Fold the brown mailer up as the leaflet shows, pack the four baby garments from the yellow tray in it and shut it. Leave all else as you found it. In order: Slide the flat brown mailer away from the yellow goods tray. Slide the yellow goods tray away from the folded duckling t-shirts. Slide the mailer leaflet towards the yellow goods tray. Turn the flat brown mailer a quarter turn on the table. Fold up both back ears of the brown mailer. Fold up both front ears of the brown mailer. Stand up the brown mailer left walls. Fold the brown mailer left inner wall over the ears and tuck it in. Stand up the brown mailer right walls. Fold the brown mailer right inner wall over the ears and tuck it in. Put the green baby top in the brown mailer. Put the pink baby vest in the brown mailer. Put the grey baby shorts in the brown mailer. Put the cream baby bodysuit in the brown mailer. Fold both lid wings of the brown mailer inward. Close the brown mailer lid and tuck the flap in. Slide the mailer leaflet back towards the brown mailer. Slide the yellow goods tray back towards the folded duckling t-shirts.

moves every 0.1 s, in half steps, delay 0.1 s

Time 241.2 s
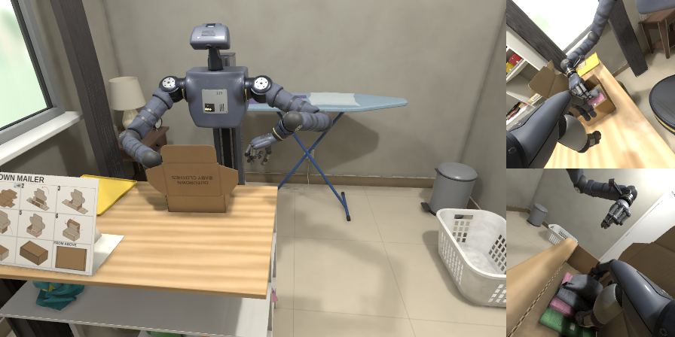C528 R443670527534594498594466492068t515505624i524588626m506588625r490540565l479538558e359638591 L505642532483598501598517492026t515474624i523433625m506433625r490460566l479461560e579623587

R506484501501500516500
R508476499502500522500
R510466498503500526500
R512448500503500530500
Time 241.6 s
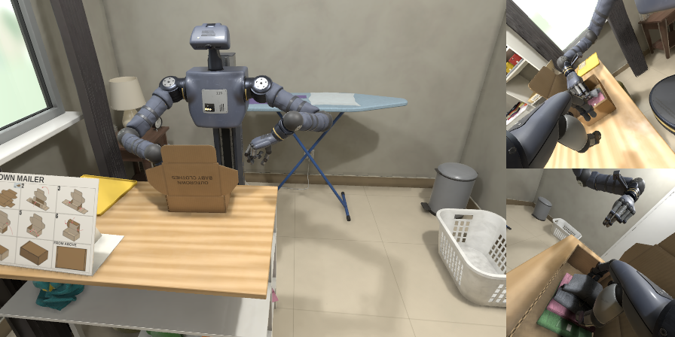C528 R444666527520598499598480491067t515506624i524588626m506588625r490540566l479539559e360631585 L505642532483598501598517492026t515474624i523433625m506433625r490460566l479461560e579623587

R504434501501500530500
R463446509502500520500
R418468519e444472527
R395478525500500502500
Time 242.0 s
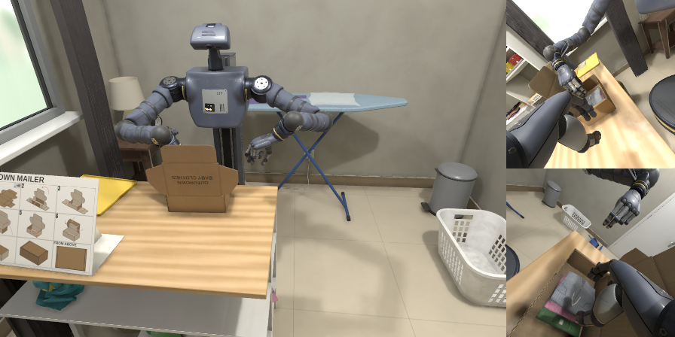C528 R442655528503600500600497491067t515506624i524588626m506588625r490540566l479539559e360623581 L505643532483598501598518492026t515474624i523433625m506433625r490460566l479461560e579623587

R392478524
R396480523500500502500
R398480521503504504500
R396486519503512504500
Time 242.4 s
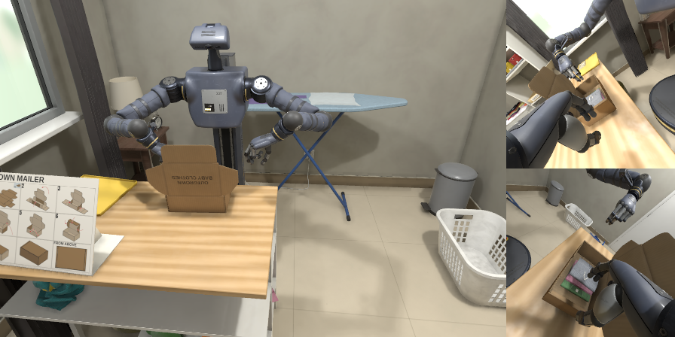C528 R416650533502600500600498491067t515506624i524588626m506588625r490540566l479539559e342618595 L505642532483598501598517492026t515474624i523433625m506433625r490460566l479461560e579623587

R393492515503520504500e448478560
R396496509503528504500
R401498504505532503500
R409502500505534503500
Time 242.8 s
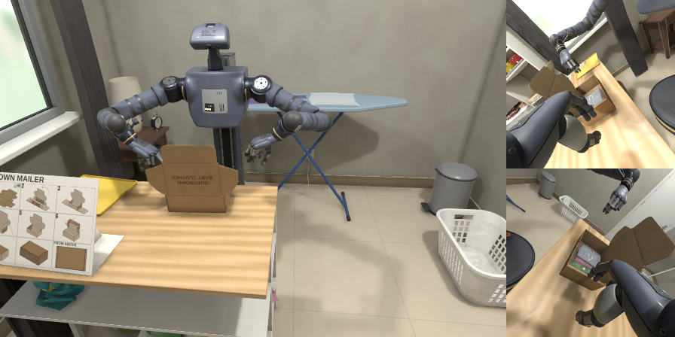C528 R395648536500600501597501477067t515506624i524588626m506588625r490540566l479539559e334615605 L504642532483598501598517492026t515474624i523433625m506433625r490460566l479461560e579623587

R414504497502538502500
R418508499502538502500
R420506498503538504500
R422506498503538504500
